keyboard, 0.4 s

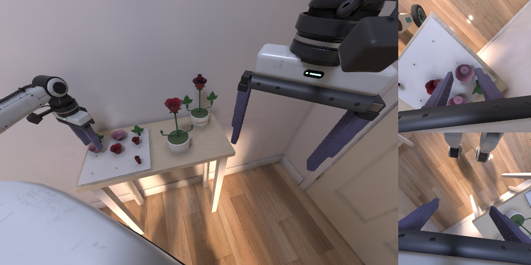R 137 221 187, 0 100 0, -89 0 45, 128. L -444 474 424, 0 100 0, -93 0 38, 58. Base. Camera 521, 0 69 72, 100 0 0

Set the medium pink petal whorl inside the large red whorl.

L> f9
